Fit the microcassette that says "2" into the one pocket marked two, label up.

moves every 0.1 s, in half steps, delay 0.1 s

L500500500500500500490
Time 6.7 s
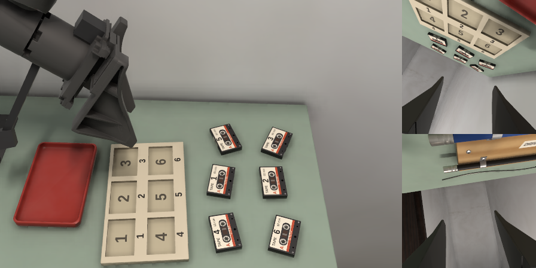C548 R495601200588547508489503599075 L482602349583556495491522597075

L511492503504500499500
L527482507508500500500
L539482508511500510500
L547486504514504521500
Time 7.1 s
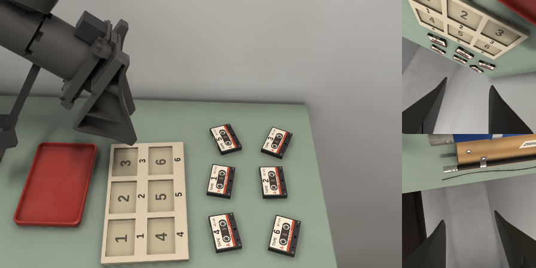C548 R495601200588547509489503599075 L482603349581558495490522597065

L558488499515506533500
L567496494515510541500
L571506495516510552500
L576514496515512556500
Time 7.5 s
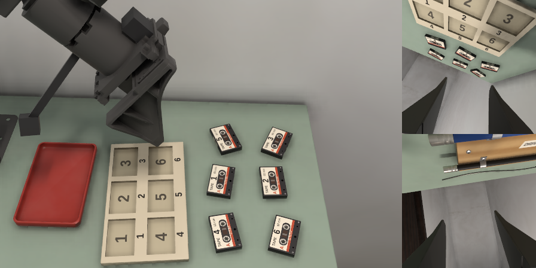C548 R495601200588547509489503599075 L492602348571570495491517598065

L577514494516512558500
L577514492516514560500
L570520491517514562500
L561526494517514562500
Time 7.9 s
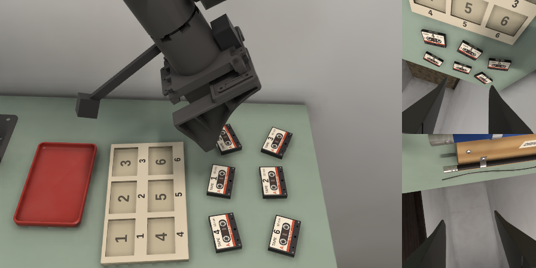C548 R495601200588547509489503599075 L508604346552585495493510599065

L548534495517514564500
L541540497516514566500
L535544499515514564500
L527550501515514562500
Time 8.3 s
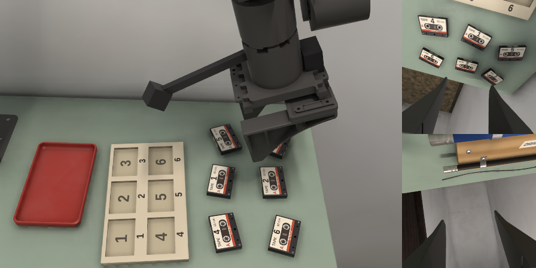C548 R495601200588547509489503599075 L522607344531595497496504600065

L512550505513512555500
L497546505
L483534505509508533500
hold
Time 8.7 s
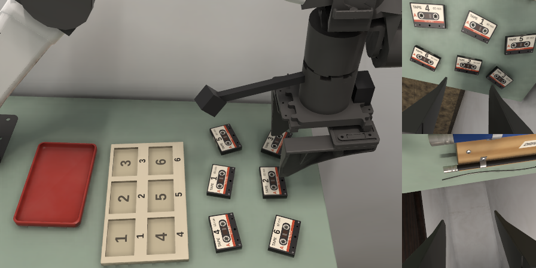C548 R495601200588547509489503599075 L529614343512599500499500600065

hold
hold
L496510501504504507500
L509522494499504502500
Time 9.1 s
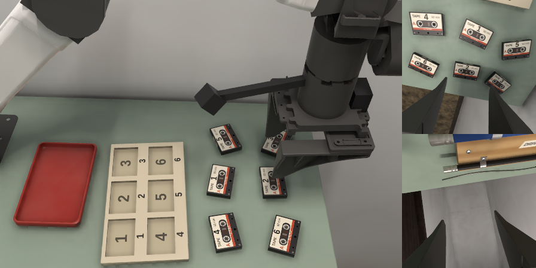C548 R495601200588547508489503599075 L527614343507600500500500600065

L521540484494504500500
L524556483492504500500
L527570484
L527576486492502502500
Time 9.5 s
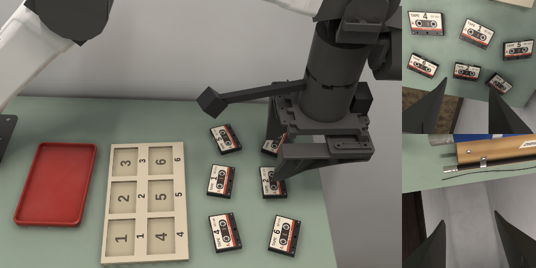C548 R495601200588547509489503599075 L528617343507600499500500600065

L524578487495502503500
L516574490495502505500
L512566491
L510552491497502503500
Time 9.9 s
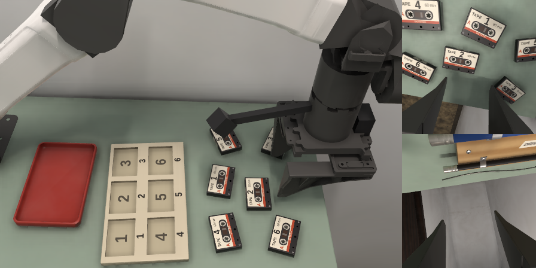C548 R495601200588547509489503599075 L531626342505600499500501600065

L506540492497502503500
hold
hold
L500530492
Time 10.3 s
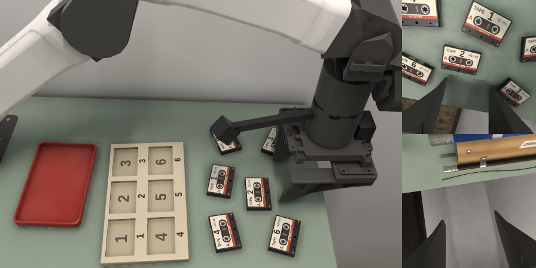C548 R495601200588547509489503599075 L531627342505600499500501600065

hold
L500524492
L492508488494498508500
L485488481493496512500
L473466478496496509500
L465454478498498507500
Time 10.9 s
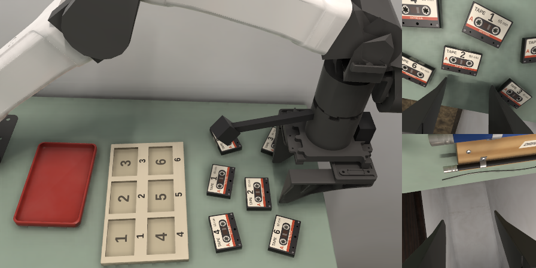C548 R495601200588547509489503599075 L531626342504600498500502600065

L464486473500502508500
L467518470501504510500
L474532472
L484534479500502506500
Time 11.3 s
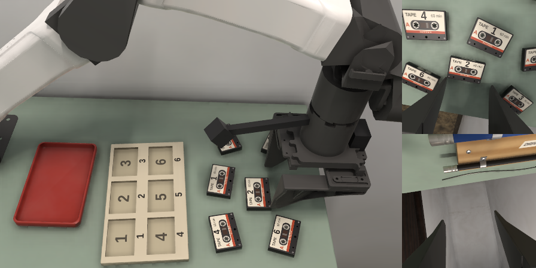C548 R495601200588547509489503599075 L527627339499600498502502600065

L494532487499500504500
L502526491501498502500
L504524493
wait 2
L508502490495496489500
L509484487492494477500
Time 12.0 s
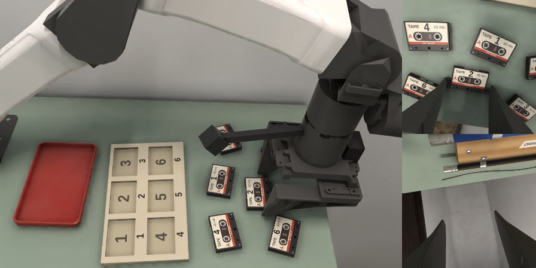C548 R495601200588547509489503599075 L525629338497600499502501600065

L510480489493496475500
L511480493494500477500
hold
L521482492496502485500
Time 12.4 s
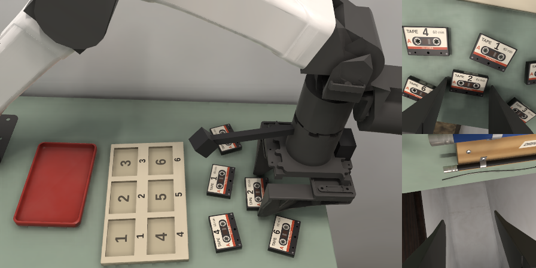C548 R495601200588547508489503599075 L524628338502600498502502600065

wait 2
L537474490497502480500
L549468489496500476500
L545468490496500478500
L537468490495500483500
L528470490
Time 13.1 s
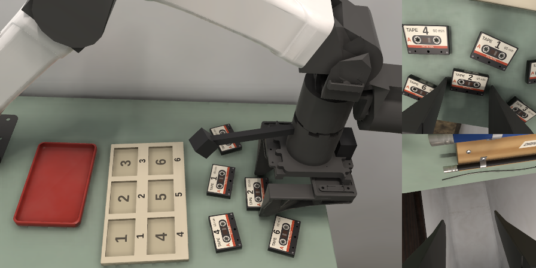C548 R495601200588547509489503599075 L525628338504600498502502600065

hold
hold
L512484492498500494489
L507492494497500497482
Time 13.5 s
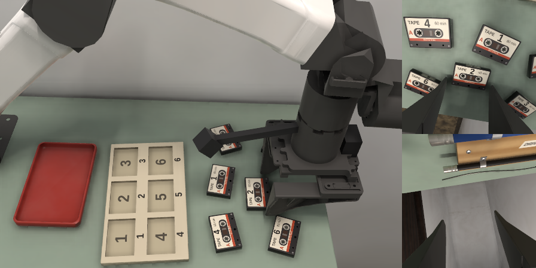C548 R495601200588547508489503599075 L526627337506600497502503600065

hold
L505490495499500496496
L498476499503498495500
L486458504507494494500
L469440502505492486500
L448426498503490481500
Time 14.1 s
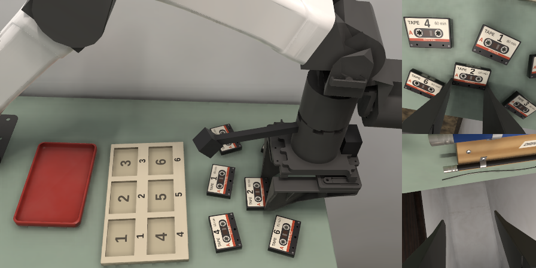C548 R495601200588547509489503599075 L526627338505600498501502600049

L417424491502490477500
L399434486500490475500
L384460484500492477500
L378486487499492482500
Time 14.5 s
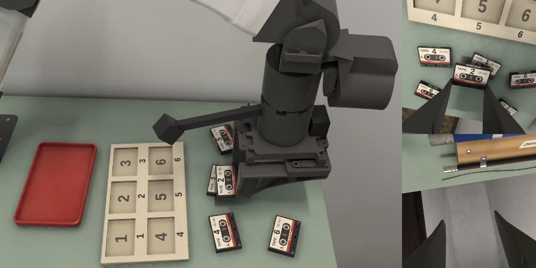C548 R495601200588547508489503599075 L514619337509600498499502600049

L385506489500492484500
L398516492
L416520496498494484500
L435522499
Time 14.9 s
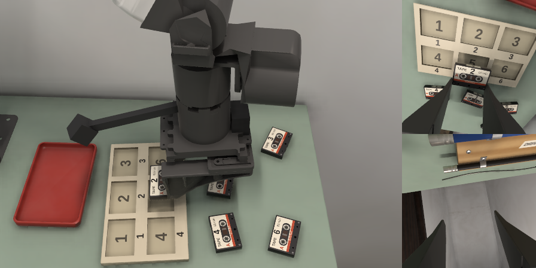C548 R495601200588547509489503599075 L490619336511599498497502600049

L457518501499494488500
L478514502
L494508500
hold
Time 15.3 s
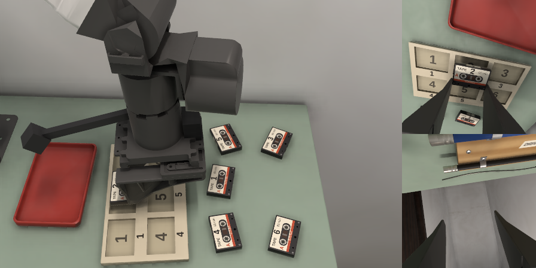C548 R495601200588547509489503599075 L481622336513599497496503600049

hold
hold
L506508490497500497500
L504518482494502502500
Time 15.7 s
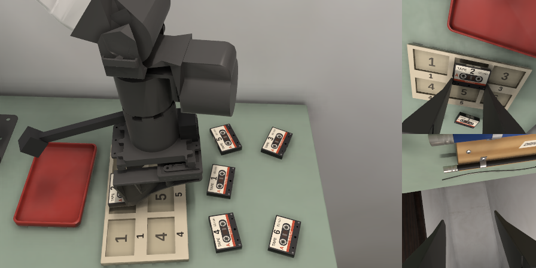C548 R495601200588547509489503599075 L481622336514599497496503600049

L502522483493502504500
L500522484493500506500
L496522486496500507500
hold
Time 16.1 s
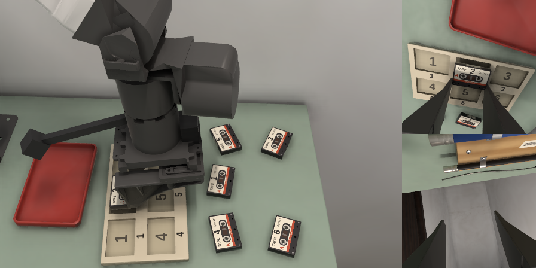C548 R495601200588547509489503599075 L482623335513599496496504600049

hold
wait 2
L494514493497500505500
L491520496498500509500
L489522497499500511500
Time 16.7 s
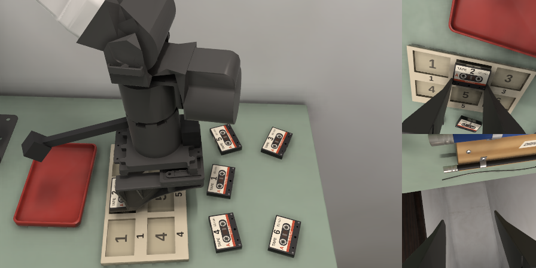C548 R495601200588547508489503599075 L481624335512599496496504600049

L487524497499500511500
L489522497499500511500
L491520496
hold
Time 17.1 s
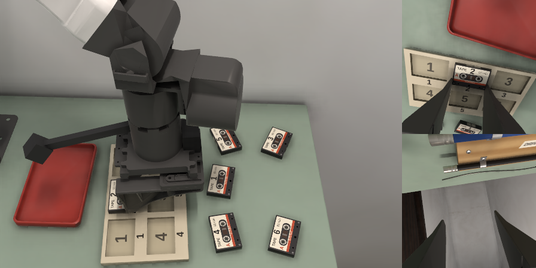C548 R495601200588547509489503599075 L481626335509600497496503600049

hold
hold
L493512496499500504510
L493512496499500504506
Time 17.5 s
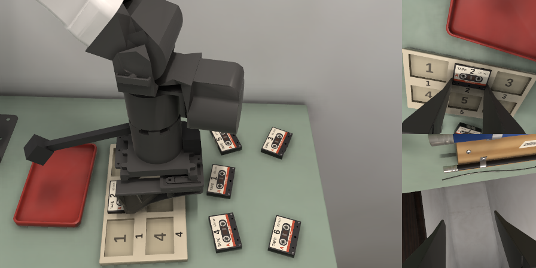C548 R495601200588547508489503599075 L480627335508600497496503600049

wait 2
L495510495
L494496493498498509500
L497476490497498511500
L512454491
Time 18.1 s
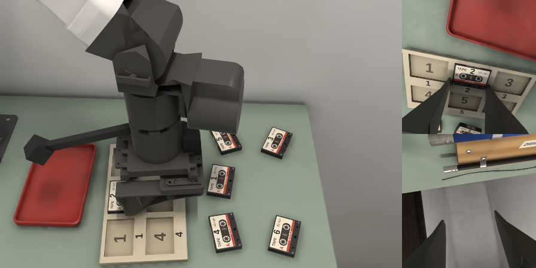C548 R495601200588547508489503599075 L480627335507600497496503600055

L530430490498500509515
L541418489500500506500
L539416490
L529422492501500510500
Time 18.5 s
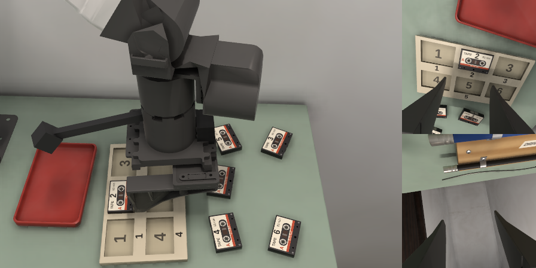C548 R495601200588547509489503599075 L487617334509600497496504600070

L521430494
L513446494501500510500
L507462496
hold
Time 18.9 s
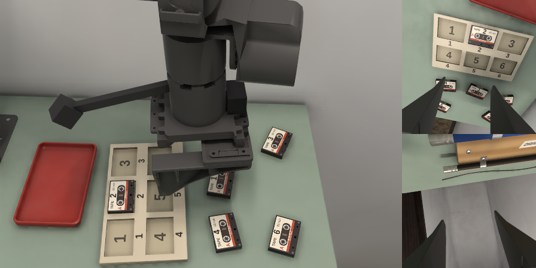C548 R495601200588547508489503599075 L493607333510599497496504600070

L494492500501500510500
hold
hold
hold
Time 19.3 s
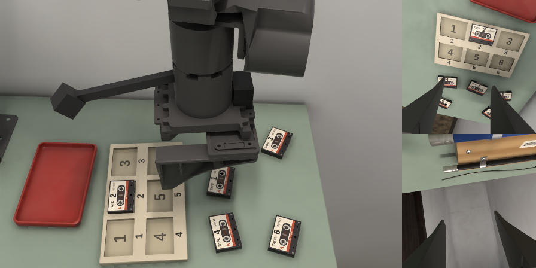C548 R495601200588547508489503599075 L493605333508600497496503600070

L499500498499500504500
hold
hold
hold
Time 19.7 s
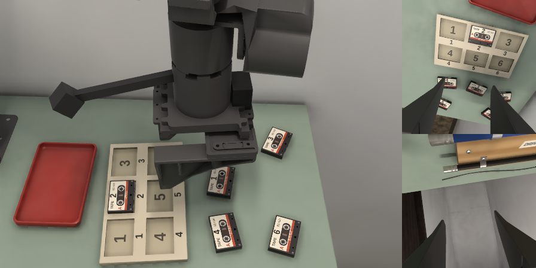C548 R495601200588547508489503599075 L492605333507600497496503600070

hold
hold
hold
hold
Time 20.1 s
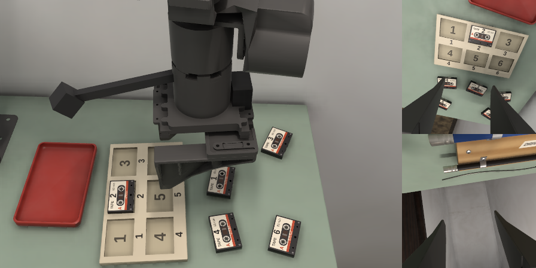C548 R495601200588547508489503599075 L492605333507600497496503600070

done
